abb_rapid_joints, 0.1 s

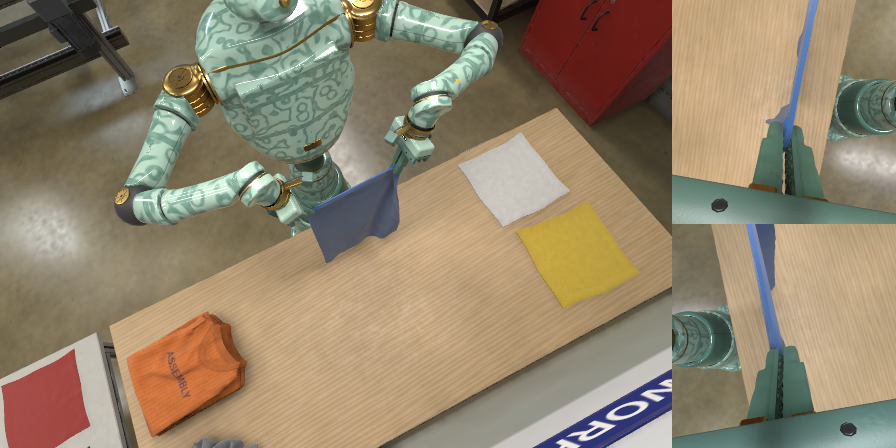R joints 88 45 -74 116 127 -96 9, 402 -109 1334, 9 39 -92, 100 0 9, 2. L joints 83 49 -68 117 129 -101 7, 400 139 1331, 8 -38 -92, -100 1 -9, 5. Torso joints 575. Base. Camera 795 -138 2189, -36 8 -93, 44 89 -9
T_ROB_R: MoveAbsJ [88.5,45.4,-74.2,115.5,126.8,-96.2,8.9], vmax, fine, tool0;
T_ROB_R: g_MoveTo 2.2;
T_ROB_L: MoveAbsJ [83.1,49.3,-68.0,116.7,128.6,-101.3,7.3], vmax, fine, tool0;
T_ROB_L: g_MoveTo 4.6;
Set_torso [575.4];
Set_base [0.0,0.0,0.0];

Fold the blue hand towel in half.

T_ROB_R: MoveAbsJ [89.0,45.4,-74.7,115.4,127.0,-97.1,9.5], vmax, fine, tool0;
T_ROB_R: g_MoveTo 1.3;
T_ROB_L: MoveAbsJ [83.5,49.5,-68.3,116.4,129.0,-102.2,7.5], vmax, fine, tool0;
T_ROB_L: g_MoveTo 0.0;
Set_base [0.0,0.1,0.0];
